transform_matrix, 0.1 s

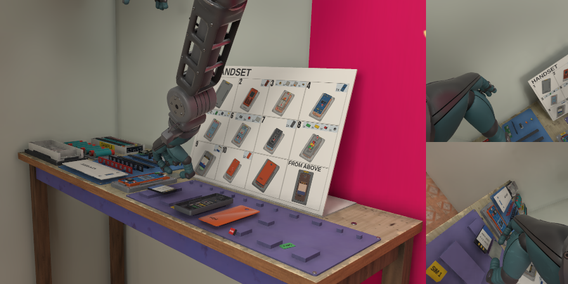R 260 -253 41, 40 4 -92, -6 100 1, 18, tips 17 24 106, 17 70 108, 7 44 68, -10 41 60. L 340 -21 445, 0 0 -100, -100 0 0, 96, tips 15 12 123, 21 -106 124, 4 -106 125, -13 -107 122. Base. Camera -343 -997 296, 68 71 -18, 73 -69 2
right matrix: -0.916 -0.065 0.396 0.260 -0.055 0.998 0.037 -0.253 -0.397 0.012 -0.918 0.041; gripper: 0.018; thumb: 0.017 0.024 0.106; index: 0.017 0.070 0.108; middle: 0.007 0.044 0.068; ring: -0.010 0.041 0.060
left matrix: 0.001 -1.000 -0.001 0.340 -1.000 -0.001 0.001 -0.021 -0.001 0.001 -1.000 0.445; gripper: 0.096; thumb: 0.015 0.012 0.123; index: 0.021 -0.106 0.124; middle: 0.004 -0.106 0.125; ring: -0.013 -0.107 0.122
base: 0.000 0.000 0.000

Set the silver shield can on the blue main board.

right matrix: -0.915 -0.019 0.402 0.263 -0.010 1.000 0.024 -0.199 -0.403 0.018 -0.915 0.037; gripper: 0.014; thumb: 0.017 0.026 0.106; index: 0.017 0.066 0.107; middle: 0.007 0.044 0.067
left matrix: 0.000 -1.000 0.000 0.340 -1.000 0.000 0.001 -0.021 -0.001 0.000 -1.000 0.445
